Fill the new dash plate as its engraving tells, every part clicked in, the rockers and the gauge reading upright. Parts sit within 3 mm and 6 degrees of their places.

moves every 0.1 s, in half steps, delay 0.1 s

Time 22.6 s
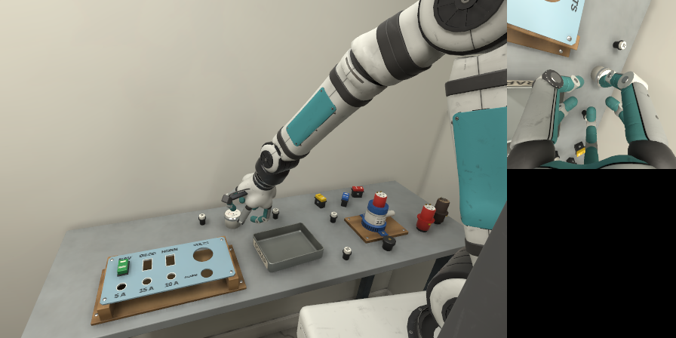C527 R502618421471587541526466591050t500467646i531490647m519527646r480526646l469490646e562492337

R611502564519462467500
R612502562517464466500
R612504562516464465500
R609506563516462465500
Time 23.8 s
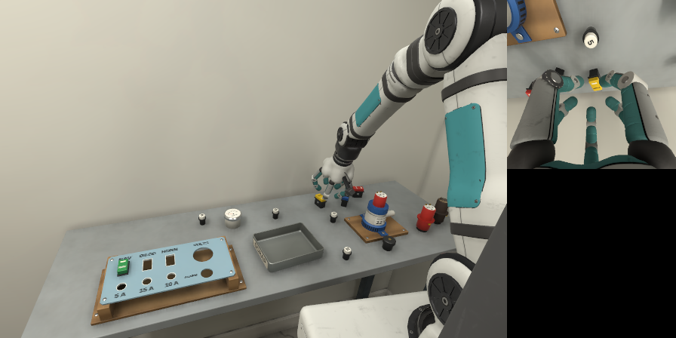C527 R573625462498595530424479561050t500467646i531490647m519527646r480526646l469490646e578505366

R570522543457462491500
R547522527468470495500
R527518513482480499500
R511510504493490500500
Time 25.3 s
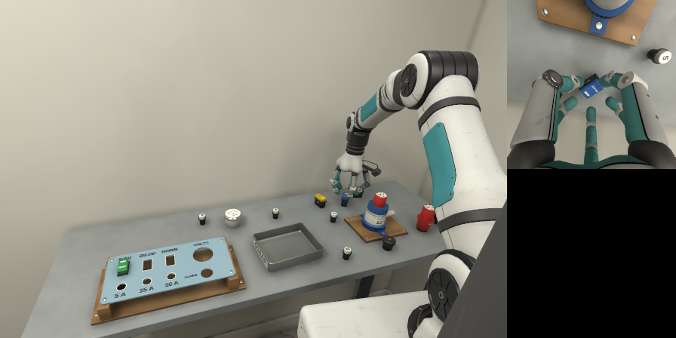C527 R587631471499600499408500540050t500467646i531490647m519527646r480526646l469490646e582520381

R501508498501498498500
R501518498501496498500
R501522498
R501520498
R502512497
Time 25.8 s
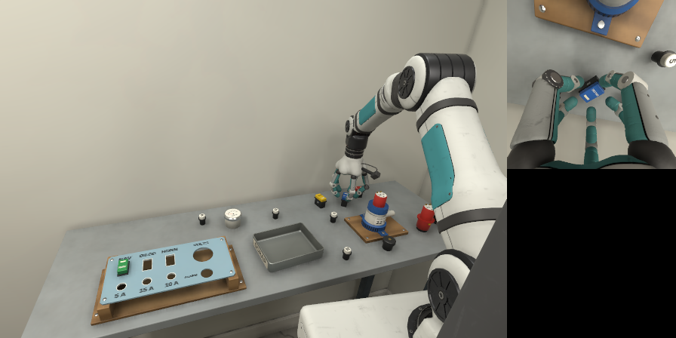C527 R587635471500600500408500538050t500467646i531490647m519527646r480526646l469490646e582522383

hold
hold
Rt500501500i497501499m500499500r501499500l501500500
Rt500504500i494502499m498496500r503496500l504501500
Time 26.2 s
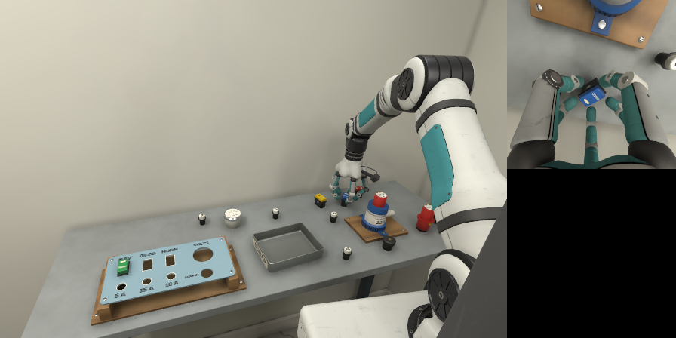C527 R587636471500600500408500538049t500467646i531490647m519527646r480526646l469490646e582522383

Rt500508500i491503499m495494500r505494500l508502500
Rt500510500i490503500m494492500r507492500l510503500
Rt500511500i489503500m493491500r507491500l511504500
Rt500511500i501499500m493490500r507490500l499500500
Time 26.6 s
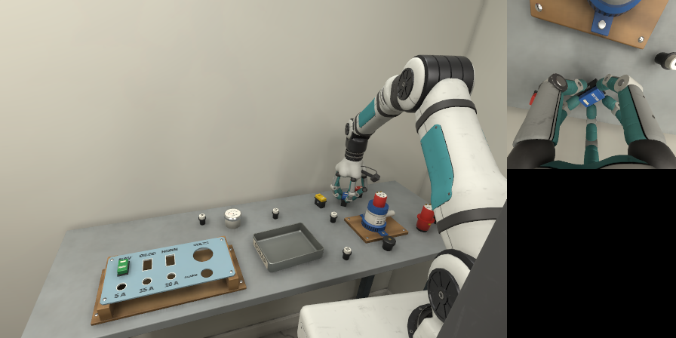C527 R587636471500600500408500538030t500478646i525492648m514520647r486519647l474492648e582522383

Rt500504500i496501498m497496499r501498499l504501498
Rt500501498i488504494m496494495r505493495l512504494
Rt500508493i477508488m490486489r510485488l523508488
Rt500516488i469511480m485479482r516477481l532511480
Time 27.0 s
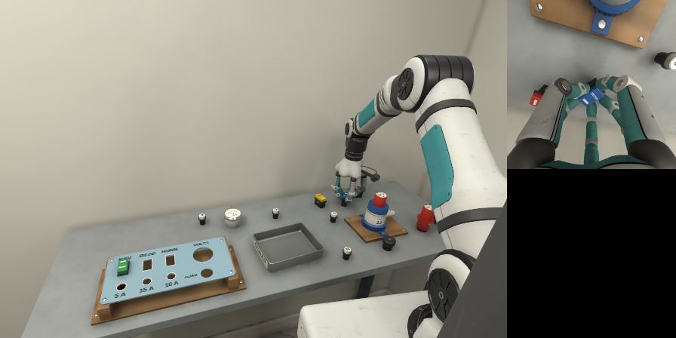C527 R587636471500600500408500538023t500482645i524492647m511516646r488516646l474491647e582522383

Rm486480484r515479483
Ri469511480m489480485r512479484
Rt500514491m493481488r509479486
Ri469510480m494481488r508478486
Rr507478486l532511480
R501496498m495481488
R498484496
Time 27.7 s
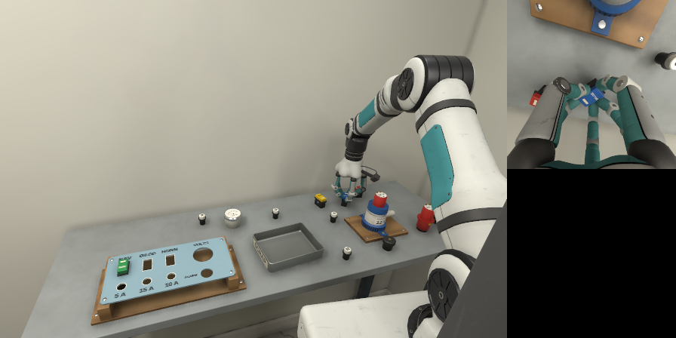C527 R587636471500600500408500538018t500483644i524492647m507515644r492516644l475491647e582522383

R492468493504500500500m496480489r506477486
R473450482518498501500
R450436467532496500500m497480489r504477487
R430436450541492501500
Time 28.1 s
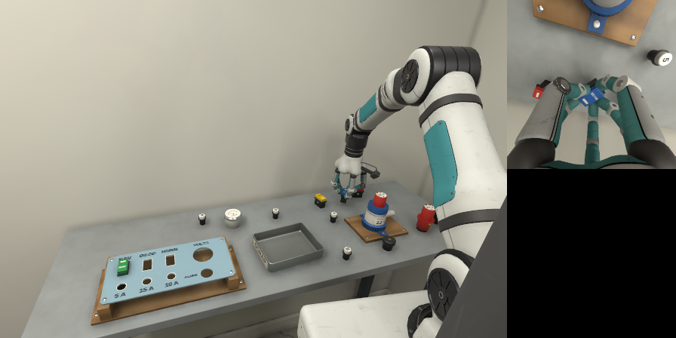C527 R583628469500600509407497537018t500483644i524492647m508515644r492516644l475491647e579510372

R416448442545490503500
R408462440544488504500i468511479m498480490r503477487
R404470438540486507500
R404474438527486509500t500516490m499480490r502476487l532512479
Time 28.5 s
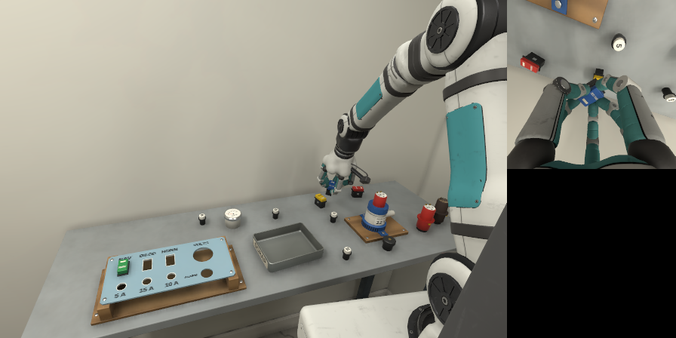C527 R563618457496591541405484526018t500483644i524492647m508515644r492516644l475491647e574496350

R403478437512486507500
R402482439503484506500m501480490r501476487
R401484440499484506500
R400486438496486507500i468511478r500476487
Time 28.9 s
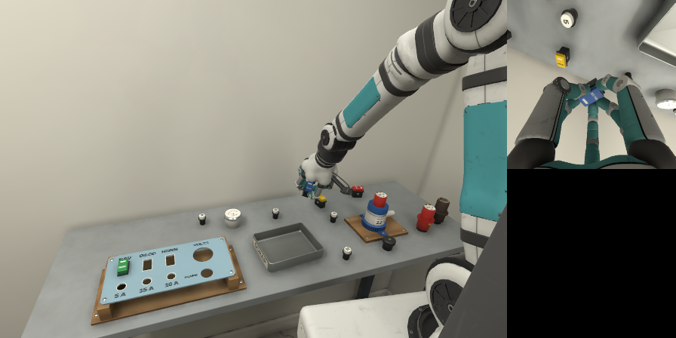C527 R541613443486586549404477513018t500483644i524492647m508515644r492516645l475491647e570492338

R400490438494486506500m502480491r499476488l532513479
R399492439494484506500
R399494439496484507500
R400494438496484507500t500517489m504479491r498475488l532513478
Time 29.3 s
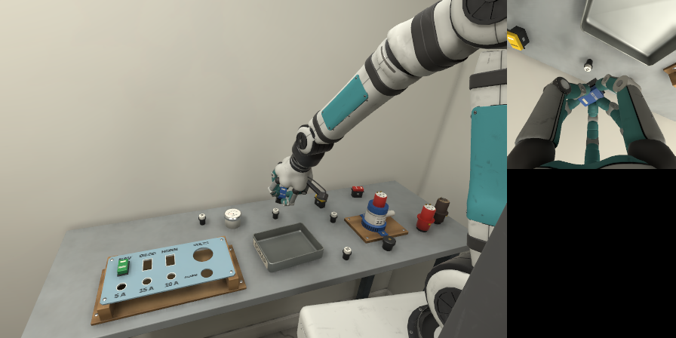C527 R518612430478587544404474504018t500483644i524492647m508515644r492516645l475491647e567490333

R400496438496484507500
R399498439496484507500
R399500439494484506500
R399500439494484506500i467512477r497475488
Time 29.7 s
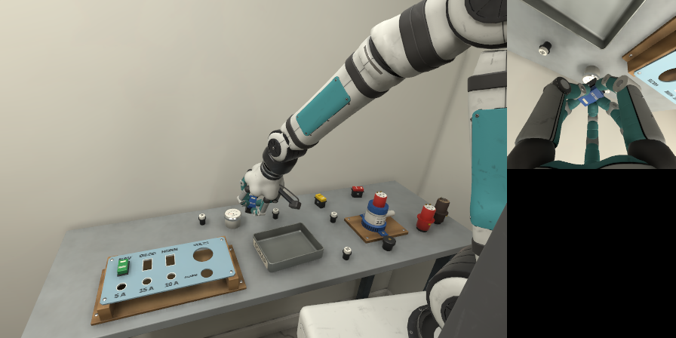C527 R495611416469587539405469493018t500483644i524491647m509515644r492516645l475491647e563491331

R399502439496484507500
R399504439497484505500
R399506439497484505500
R399510439490486497500
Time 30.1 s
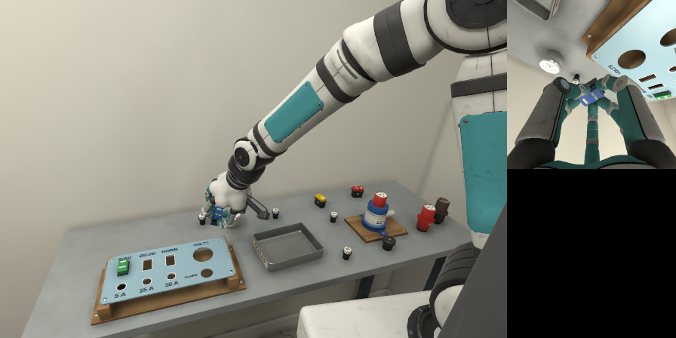C527 R473612402462586533408466483018t500483644i524491647m509515644r492516645l475491647e555493332

R396510440481486485500
R395512442475486472500
R399516444473486463500
R412520452475486460500
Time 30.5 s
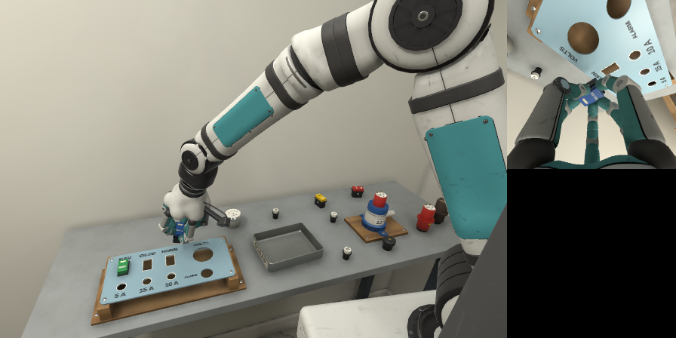C527 R450615389474595516405478478018t500483644i524491647m509515644r492516645l475491647e537501336

R431520460476488461500
R456520472484490472500
R477518484493494484500
R492508493497496494500
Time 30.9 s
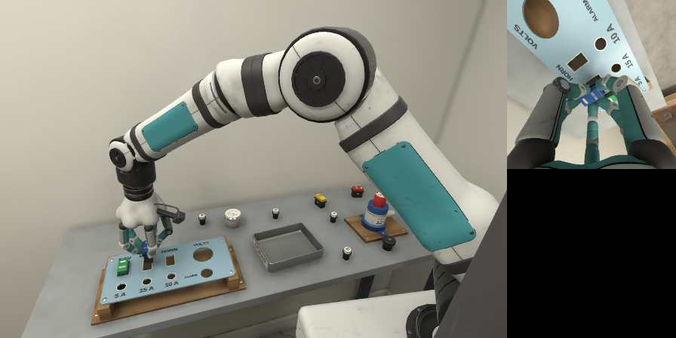C527 R436621381498600501404499471018t500483644i524491647m509515644r492516645l475491647e520515340

hold
Ri466512476m504480491r497476488l533512477
hold
hold
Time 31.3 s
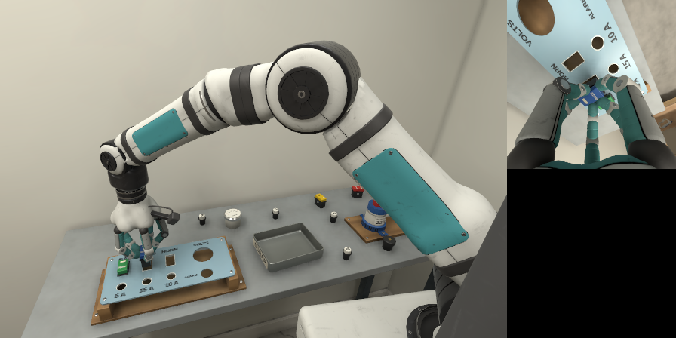C527 R436622380500600500405500470018t500483644i524491647m509515644r492516645l475491647e520516341

R501502498
R501506498
R503508499
R504508498
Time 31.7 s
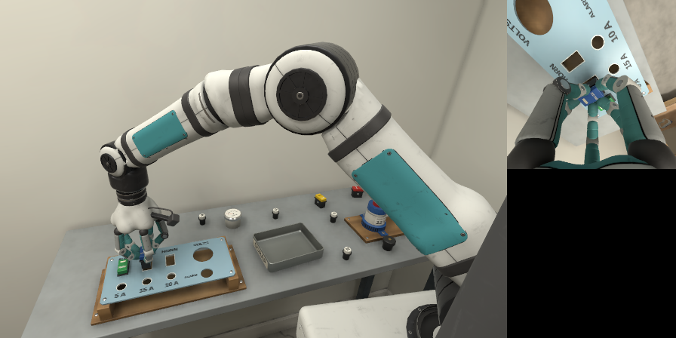C527 R436623380500600500405500470018t500483644i524491647m509515644r492516645l475491647e519516341

R504508498
R501506498
R501504498
hold
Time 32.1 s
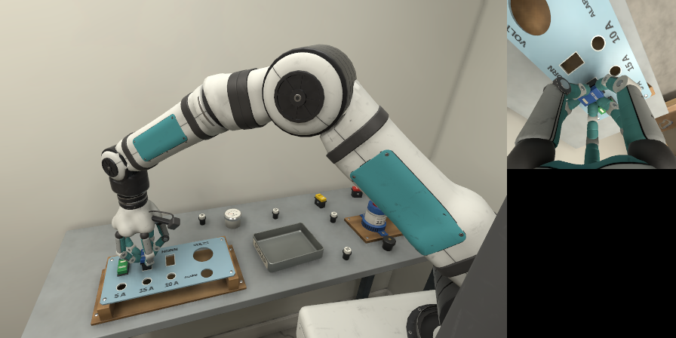C527 R436625380500600500405500470018t500483644i524491647m509515644r492516645l475491647e519517341

hold
hold
R503506499
R503516499i466512475m504481492r497477489l534512477
R501524498
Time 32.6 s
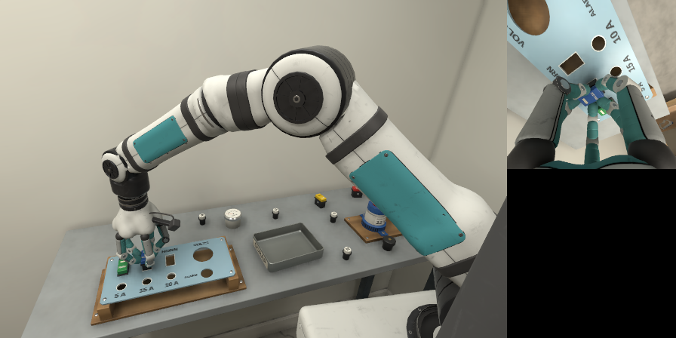C527 R436627380500600500405500470019t500483644i524492647m509515644r492516645l475491647e518518341

R502524497
R502518497
R503518499
R503524499
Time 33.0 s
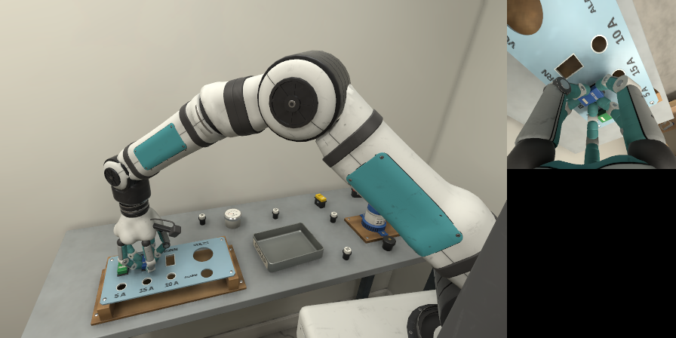C527 R436630380500600500405500470018t500483644i524491647m509515644r492515645l475491647e517519342

R503530499t500515491i469511481m488481485r512479484l531511481
hold
R501526498
R502516497
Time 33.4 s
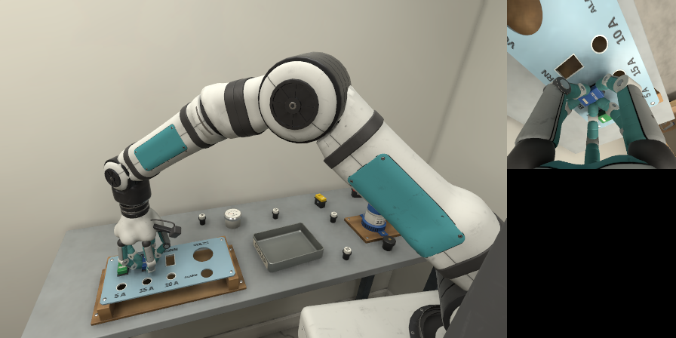C527 R436630380500600500405500470018t500483644i524491647m507515643r493515645l475491647e517520342

R504504498
R503498499
R503494499
R502492497
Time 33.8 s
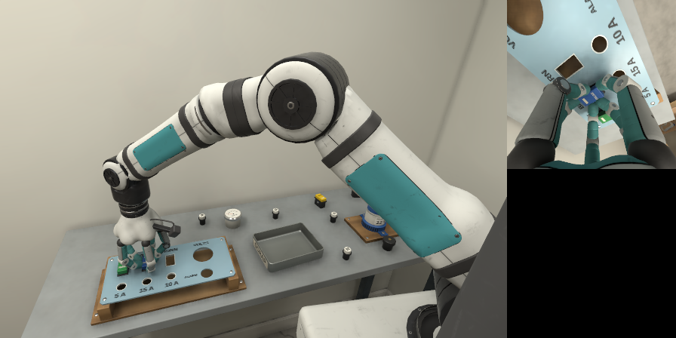C527 R436630380501600500405501470018t500483644i524492647m507515644r493516645l475491647e517519342

hold
hold
R501494498t500508496i483506492m495490494r506489493l517506492
R501496498t500499500i499500500m500499500r500499500l501500500
Ri501500500m500501500r500501500l499500500
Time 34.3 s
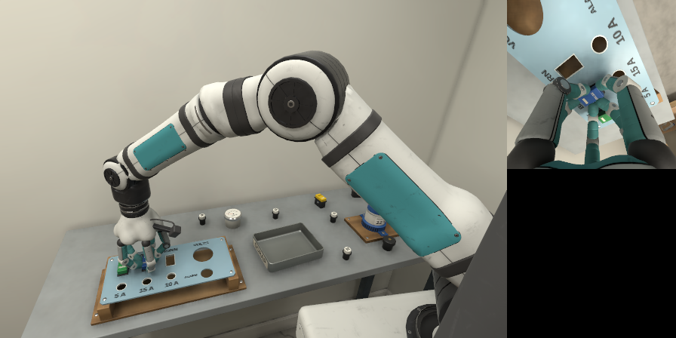C527 R436630380500600500405500470019t500482645i524492647m507515644r493516645l475491647e517519342

R501498498r499501500
Rt500500499i501500499m500500499l500500499
Rt500500499m501501499r499501499l499500499
Rt500495500i504499500m504504500r497504500l496499500
Rt500490501i506499500m508507502r493507501l494499500
Rt500490502i504499500m508507503r492507502l496499500
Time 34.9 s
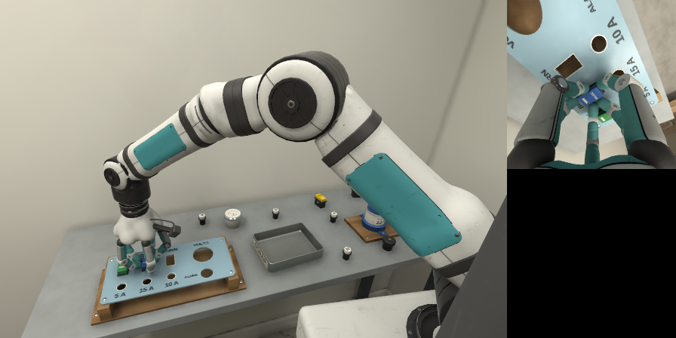C527 R436630380500600500405500470027t500478645i528490647m510518644r490519644l471490647e517519342

Ri501500499m506505502l499500499
R505498499m504503501r496503501l502501500
hold
Rl502501500
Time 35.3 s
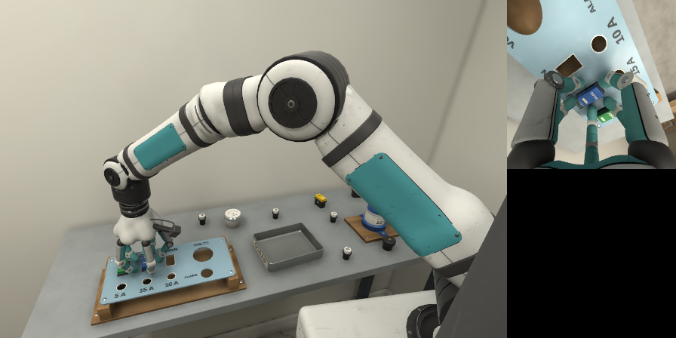C527 R436630380500600500405500470044t500469646i530490646m517524646r483525646l469490647e517519342

hold
Rr499500500
hold
R505490499
R506476501
R524458511505502507500t500498500i502500500m502502500r499502500l498500500
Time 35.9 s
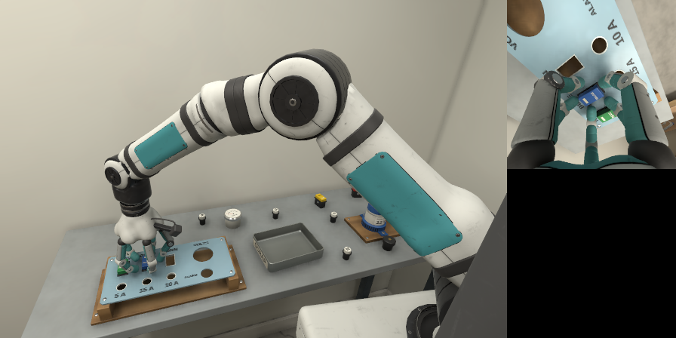C527 R436628381500600500405500470045t500469646i530490646m518525646r482525646l470490647e518517341

R551444525512508523500
R575440539517516535500
R592450548521522540500
R601464556524528539500
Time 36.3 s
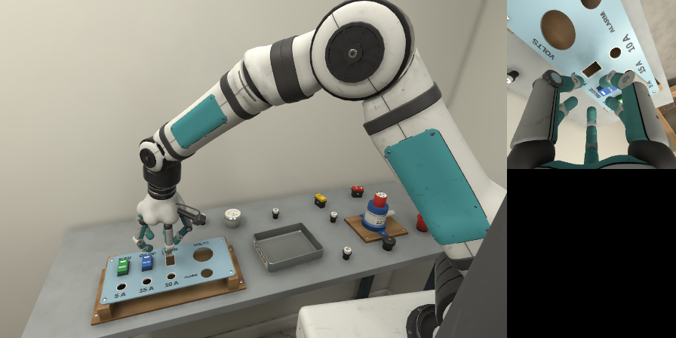C527 R450617389477597513404480480050t500467646i532490646m519527646r481527646l468490647e538501337

R607474559522532538500
R607480559517532531500
R607484562511532518500
R606486564502534508500
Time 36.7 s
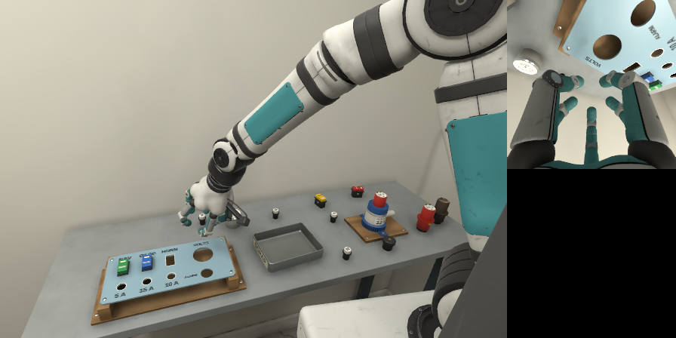C527 R473612404462587532408460499050t500467646i532490646m520527646r481527646l468490647e556492332

R606490564498534503500
R608494565497532501500
R608496565497532501500
R607498566497534501500
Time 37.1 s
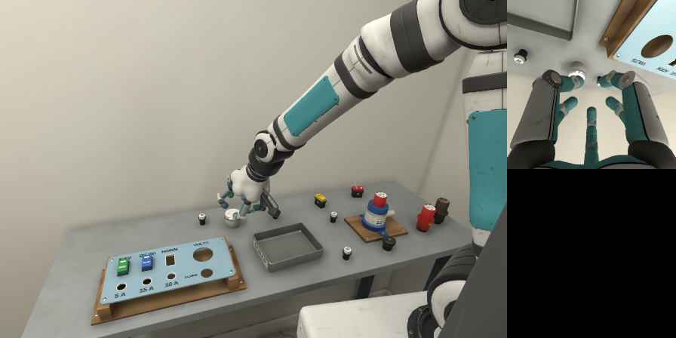C527 R497610418468586540412458522050t500467646i532490646m520527646r481527646l468490647e564491331

R607500566497534501500
R608500565497532501500
R608502565499532502500
R608504565499534502500
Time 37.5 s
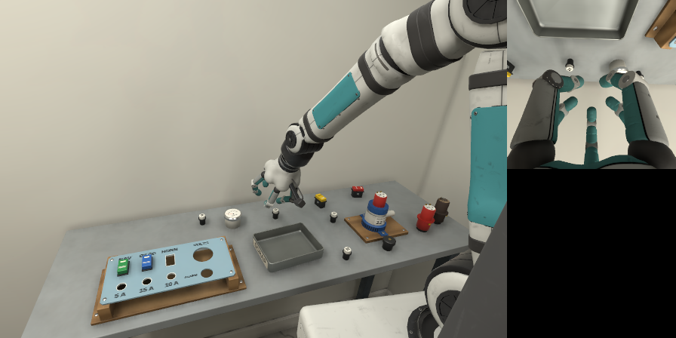C527 R520610433477586545421457544050t500467646i532490646m520527646r481527646l468490647e568491334

R608506565499534502500
R607508566501534503500
R607510566501534503500
R608512565501532503500
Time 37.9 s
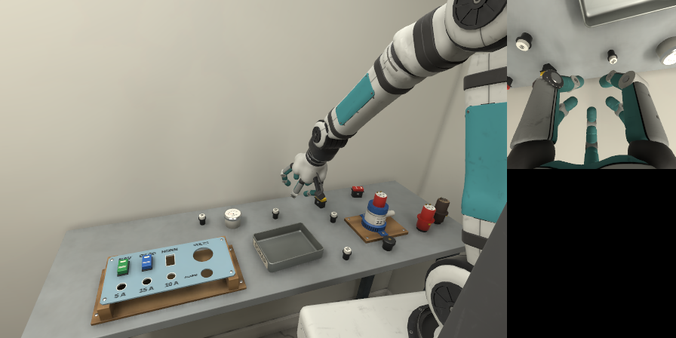C527 R544612448487586549437455563050t500467646i532490646m520527646r481527646l468490647e571493342

R608512565502532504500
R607514566502532504500
R607516566501534505500
R607518566494534506500
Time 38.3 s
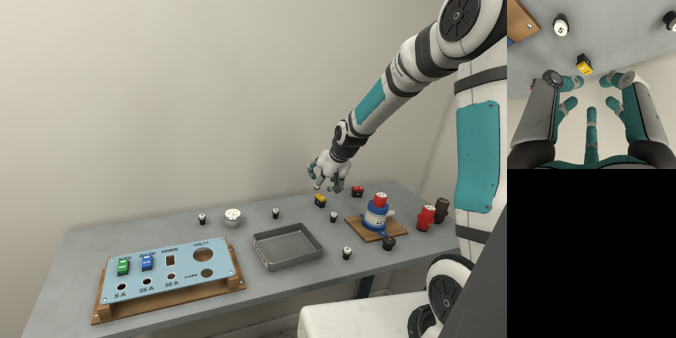C527 R567616463496585552456452576050t500467646i532490646m520527646r481527646l468490647e575497352

R605520565481532505500
R600524562469530505500
R590524556465528505500
R581524551464526507500
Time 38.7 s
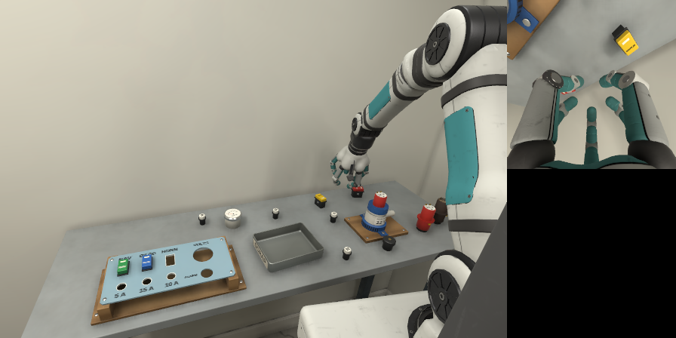C527 R589621476502594533477468592050t500467646i532490646m520527646r481527646l468490647e582508369

R566524542464524507500
R552526534466522506500
R543526529469520505500
R531524518477518503500
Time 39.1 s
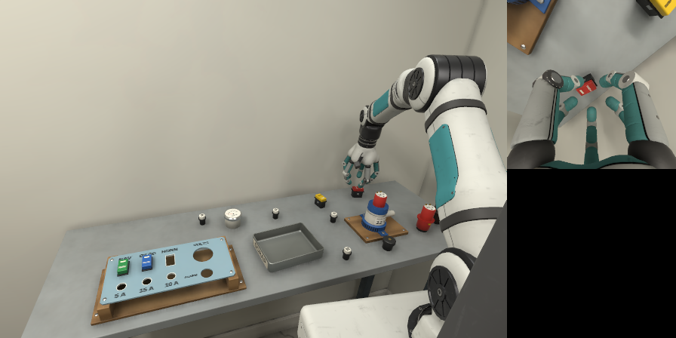C527 R601628484501600507495493600050t500467646i532490646m520527646r481527646l468490647e588527386

R516522509486514501500
R506510501
R501502498
hold
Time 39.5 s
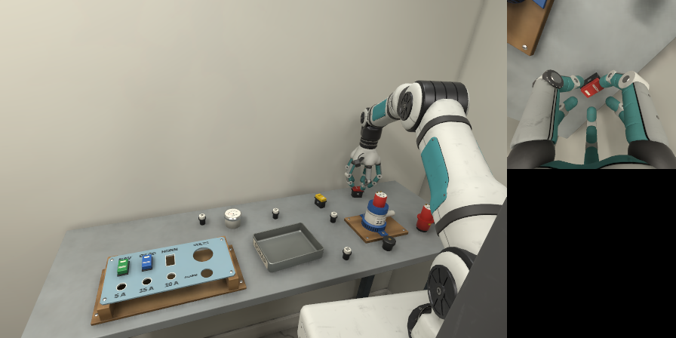C527 R604631485500600500501500600050t500467646i532490646m520527646r481527646l468490647e590534390

hold
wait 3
R498498499
hold
hold
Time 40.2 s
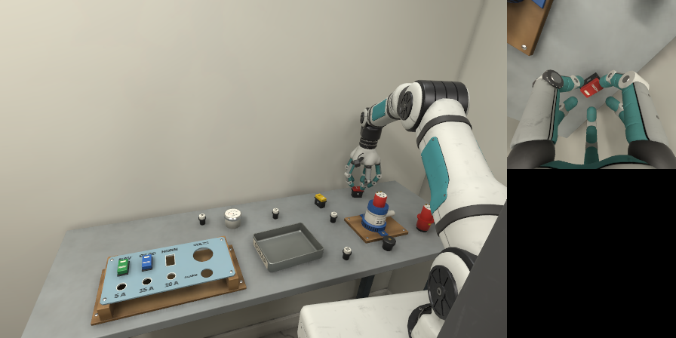C527 R603631485500600500501500600050t500467646i532490646m520527646r481527646l468490647e589534390

hold
R500508496
R500518496500502500500
R499522497
R499520497
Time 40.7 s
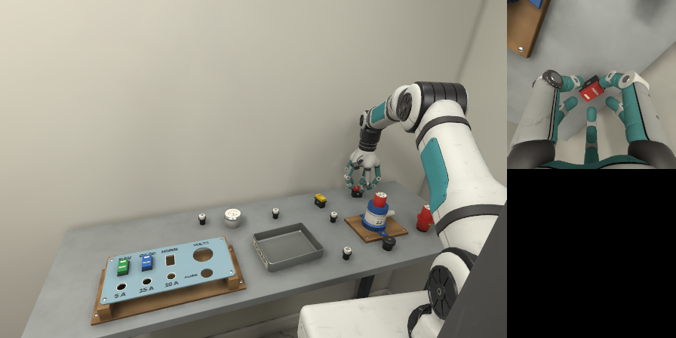C527 R603635485500600500502500600050t500467646i532490646m520527646r481527646l468490647e589535390

R499512497
R501502498
hold
Rt500501500i499500500m499499500r500499500l502500500
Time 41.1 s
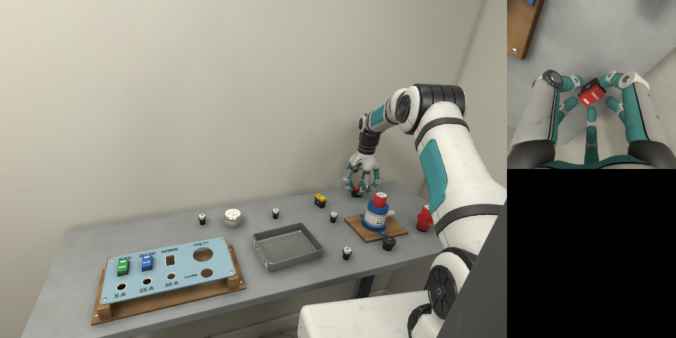C527 R603636485500600500502500600050t500467646i532490646m520527646r481527646l468490647e589536391

Rt500505500i496501500m497496500r503496500l506501500
Rt500508500i492502500m495494500r505493500l509502500
Rt500510500i490503500m494492500r506491500l511503500
Rt500511500i489503500m493491500r507490500l511504500
Rt500511500i501500500m493490500r507490500l500500499
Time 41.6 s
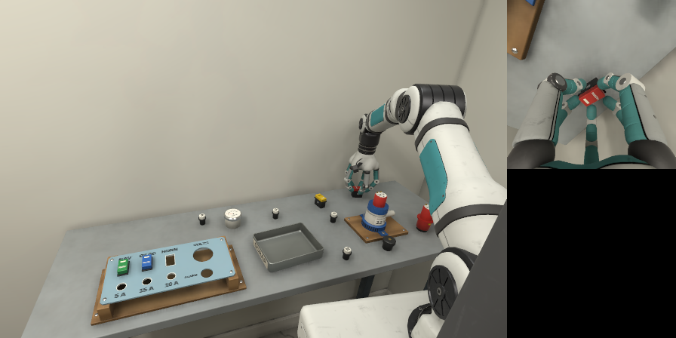C527 R603636485500600500502500600033t500476647i527492647m515521647r486520647l475492648e590536391

Rt500504499i496501498m497496499r502497499l505502497
Rt500502497i488504494m497495495r504494494l513504493
Rt500509493i477507488m491487489r510486488l524508488
Rt500517488i469510481m485479482r516478481l532511480
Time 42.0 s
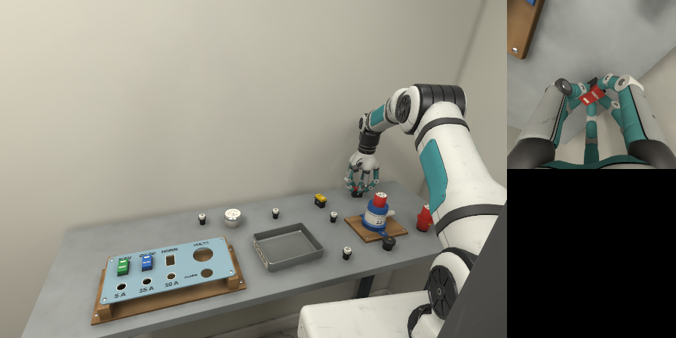C527 R603636485500600500502500600023t500482646i526492647m511516646r488516646l476492647e590536391

Ri469510481m486480484r514479484
Rt500515490i468510480m490480486r511479485
Rm492481488r508479486l532510480
Rm493481488r508478486
Ri469510481
R499496497
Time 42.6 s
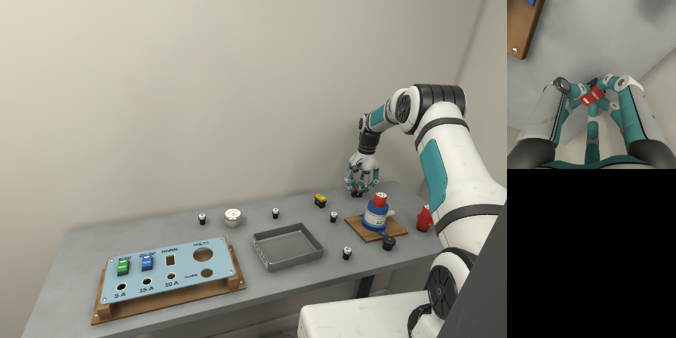C527 R603636485500600500502500600018t500483644i526492647m508515644r492516644l476492647e589536391

R498484496m494481488r506478486
R491470492502498501500
R474458481512496500500i468509480m495480488r506477486
R458452469524494498500
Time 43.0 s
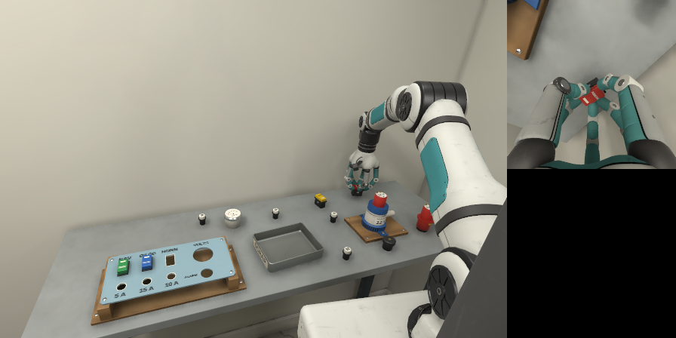C527 R602632484500600502501498600018t500483644i526492647m508515644r492516644l477492647e588529387

R447452460530488496500t500516490r505477486l532511479
R439460453533482496500i468510480m496481489r504477487
R431468451535478495500
R420472442538474494500
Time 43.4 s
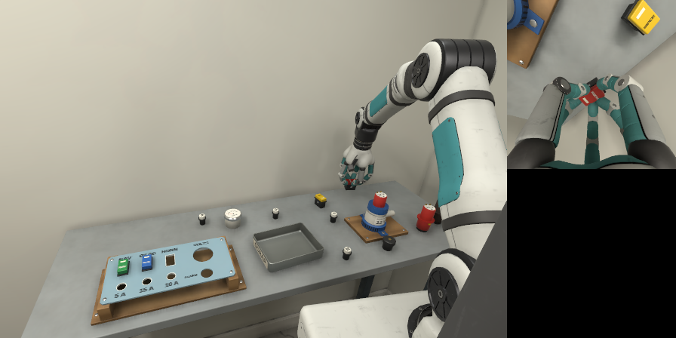C527 R589623476502597525490475596018t500482644i526492647m508515644r492515644l477492647e581508370

R409474434541468493500m497480489r503477487l532512479
R402476430534466494500
R399478430520466493500
R400482433508466493500t500517489m498480489r501477487
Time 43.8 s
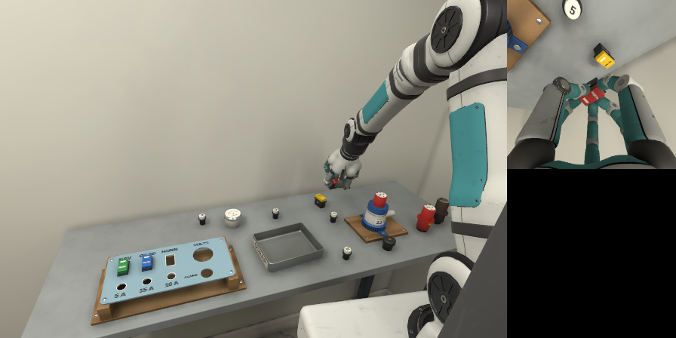C527 R568617462497586550466452581018t500482644i526492647m508515644r492515644l477492647e575496351

R400486433501466494500
R398488432497466494500i467510479m499480490r501476487l532512478
R398488432496466495500
R398490432498464496500m500480490r500476488
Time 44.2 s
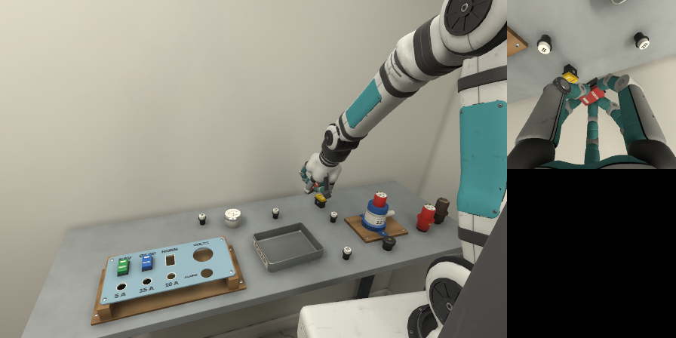C527 R545614448489586550444453568018t500482644i526492647m508515644r492515644l476492647e571492341

R398492432499464495500
R398494432499464495500m501480490r499476488l532513478
R398496432499466497500
R398496432499466497500t500518489r498476488
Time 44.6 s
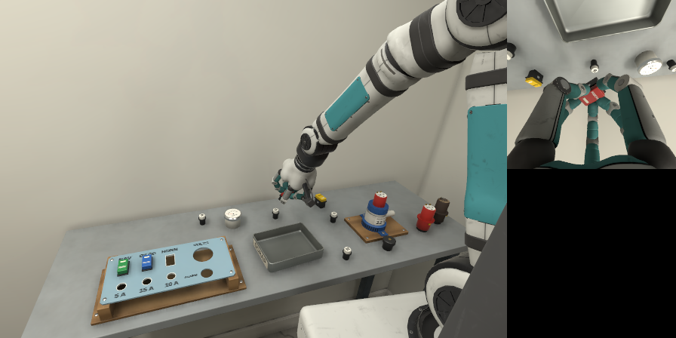C527 R522613433480587545426456551018t500482644i526492647m509514644r492515645l476492647e567491334

R398496432501464498500
R398498432501464498500
R398500432502464497500t500518488i467511478m502480491r497475488
R397502434502464497500
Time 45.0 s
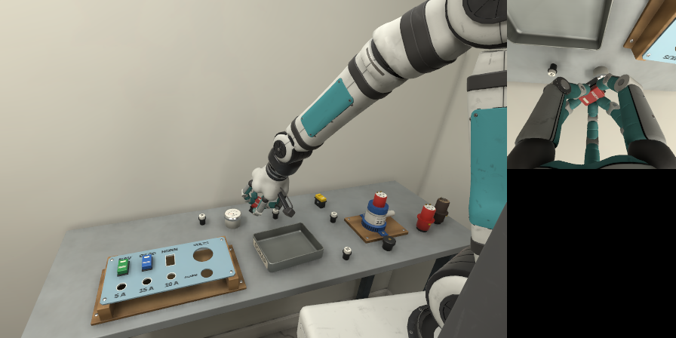C527 R500613417471587540414458528018t500482644i526492647m509514644r492515645l476492647e563491331

R397504434503464499500
R397506434499466495500
R396506433490466485500
R395508435483464474500m503479491r498476488
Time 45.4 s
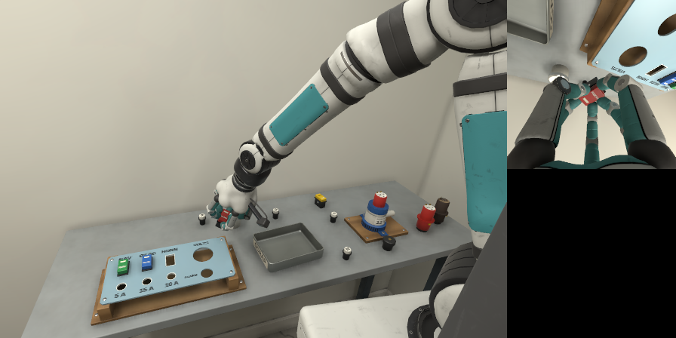C527 R477614403466589532407463504019t500482644i526492647m509515644r491515645l476492647e555493332

R395512437477464464500
R406516443473464459500
R420520451474466457500
R444520465480472467500
